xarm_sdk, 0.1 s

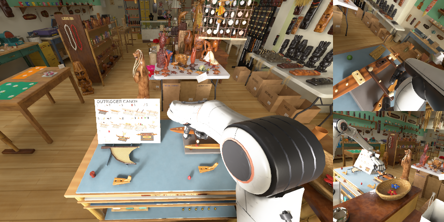R 589 243 128, 2 1 -100, 68 -73 1, 24, tips 24 35 154, 24 98 157, 9 62 106, -14 57 94, -30 55 85. Base. Camera 21 191 758, 72 30 -62, 38 -92 0
arm.set_servo_cartesian([589.2, 243.3, 127.6, 179.6, -1.6, 43.2])
arm.set_gripper_position(149)
arm.move_thumb(23.8, 34.8, 154.4)
arm.move_index(23.7, 98.4, 156.5)
arm.move_middle(8.8, 61.6, 105.9)
arm.move_ring(-14.0, 57.3, 93.8)
arm.move_little(-30.4, 55.5, 84.9)
base.move(0.0, 0.0, 0.0)

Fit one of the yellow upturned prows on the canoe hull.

arm.set_servo_cartesian([577.0, 234.6, 125.7, 179.8, -0.7, 33.6])
arm.set_gripper_position(150)
arm.move_thumb(24.0, 34.9, 154.3)
arm.move_index(23.5, 98.0, 156.3)
arm.move_middle(8.8, 61.6, 106.1)
arm.move_ring(-14.0, 57.4, 94.3)
arm.move_little(-30.1, 55.5, 85.0)
base.move(0.0, -0.1, 0.0)
